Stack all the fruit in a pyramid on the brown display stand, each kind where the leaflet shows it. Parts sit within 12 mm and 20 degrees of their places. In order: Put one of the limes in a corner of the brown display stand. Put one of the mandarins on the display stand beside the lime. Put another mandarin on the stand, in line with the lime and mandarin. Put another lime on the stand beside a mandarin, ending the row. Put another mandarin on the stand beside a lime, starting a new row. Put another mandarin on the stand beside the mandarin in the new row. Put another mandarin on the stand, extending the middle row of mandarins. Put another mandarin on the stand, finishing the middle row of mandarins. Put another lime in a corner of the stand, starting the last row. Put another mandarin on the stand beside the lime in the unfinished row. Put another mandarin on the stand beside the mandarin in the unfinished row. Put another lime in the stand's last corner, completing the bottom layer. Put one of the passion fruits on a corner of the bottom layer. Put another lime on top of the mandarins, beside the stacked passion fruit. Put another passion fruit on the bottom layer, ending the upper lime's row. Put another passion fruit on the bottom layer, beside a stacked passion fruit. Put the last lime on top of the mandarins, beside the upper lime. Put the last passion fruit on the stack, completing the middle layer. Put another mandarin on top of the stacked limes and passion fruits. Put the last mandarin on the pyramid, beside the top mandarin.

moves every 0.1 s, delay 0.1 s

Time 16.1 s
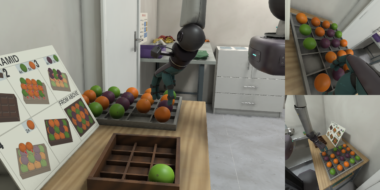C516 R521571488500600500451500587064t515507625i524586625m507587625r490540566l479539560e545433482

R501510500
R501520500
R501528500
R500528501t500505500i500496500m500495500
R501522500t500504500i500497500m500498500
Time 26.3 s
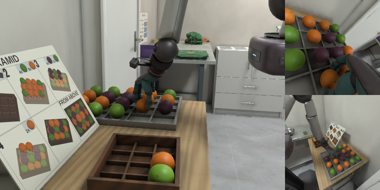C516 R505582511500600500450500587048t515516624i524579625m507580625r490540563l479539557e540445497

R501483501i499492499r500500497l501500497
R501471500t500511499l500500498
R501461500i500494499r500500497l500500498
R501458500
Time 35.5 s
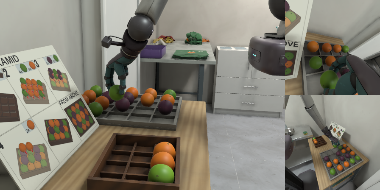C516 R482564495500600500439500579046t515516624i524577626m506577625r491541557l479540552e543436486

hold
R508500489500497499500r500502499l500501499
R515501476500495498500
R524502458500491495500
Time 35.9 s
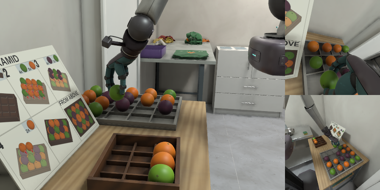C516 R482564494501600500438500579046t515516625i524577625m506577625r490542556l478542551e543436486

R530502447499488494500
R534503439499485492500
R536503437499483491500
R537504436499482490500
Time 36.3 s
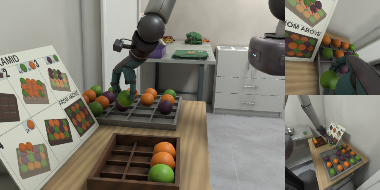C516 R491565477507600500429505570046t515516625i524577625m506577625r490543556l478542550e544433481

R537504436499481490500e499499483
R537504436499481490500
R537504436499481490500
R537505437499482490500
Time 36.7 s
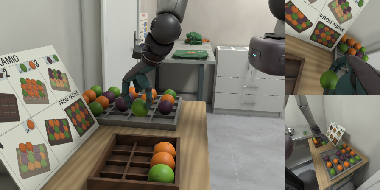C516 R503567457518598502417514554046t515516625i524577625m506577625r490543556l478542550e544433474

R536507437499483491500
R534513443499486492500
R530519450499488493500
R521526466
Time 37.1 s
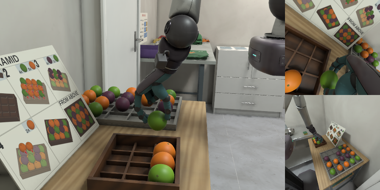C516 R514570437527596505410523538046t515516625i524577625m506577625r490543556l478542550e542435467

R513530480
R507528491
R504522497t500509499i500496500m500496499
R502513500t500503500i500499500m500498500
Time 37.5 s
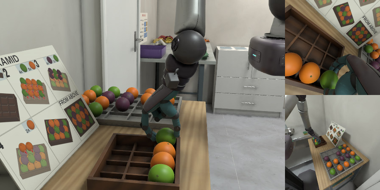C516 R518579430530595506409526534046t515516625i524577625m506577625r490543556l478542550e536442460

R501507501t500499500i500501500m500501500
Rt500497500i500503500m500503500
Rt500495500i500505500m500505500
Rt500494500i500506500m500506500r500498504l500498504
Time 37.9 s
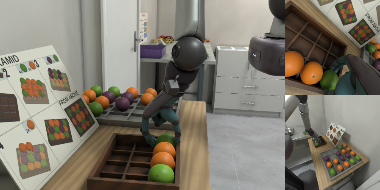C516 R518582430529595506409526534051t515513625i524579626m506580626r490543556l478542550e534445459

Rt500496500i500504500m500503500r500499504l500499503
Rt500499500r500498507l501498505
Rr500499504l501499502
R501491501r500500503l500500502
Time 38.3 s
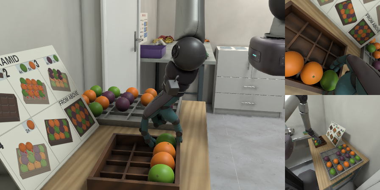C516 R518582430529595506409526534059t515509625i524584626m506584626r490541562l478540555e534445459

R501478501r500500502l500500502
R500459502t500497500i500503500m500503500r500500502
R498443503500500501500r500500502
R495432507500501502500r500500502l500500502
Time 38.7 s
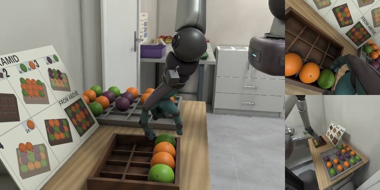C516 R518574430529595506409526534062t515508625i524586626m506585626r490541564l478540557e537441460

R490428512499501503500
R482431520499502504500r500499501
R472439530499502504500l501500501
R462453538500502504500
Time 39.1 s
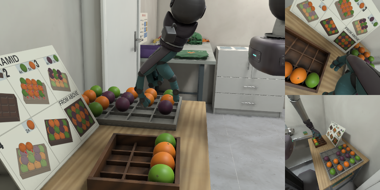C516 R514552434526596505409523535065t515507625i524587626m506587626r490540566l478540559e551426469

R454468546500502504500
R450481550500503504500
R447489554499503505500
R446492554499503505500
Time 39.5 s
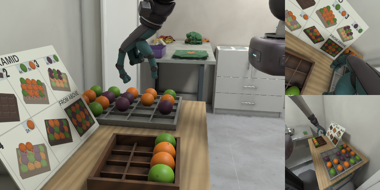C516 R500542448522597504409519537065t515507625i524587626m506587626r490540566l479540559e559420478

R446493555499502506500
R446493554499503506500
R447493555500503506500
R446493554500503506500
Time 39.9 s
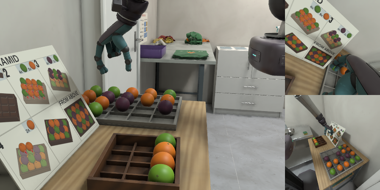C516 R482540465517599502409514540065t515507625i524587626m506587626r490540566l479540559e556424486

R446493554500503506500
R446494554499503506500
R446494554499503506500
R448501553499502506500e480529521
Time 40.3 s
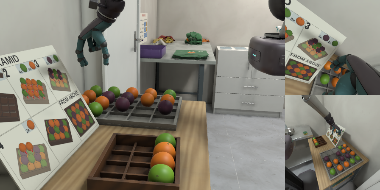C516 R464538482511599501410510543065t515507625i524587626m506587626r490540566l479540559e552430494

R450513551500502506500
R457530544500502505500
R466548536500503505500
R476560525500502505500
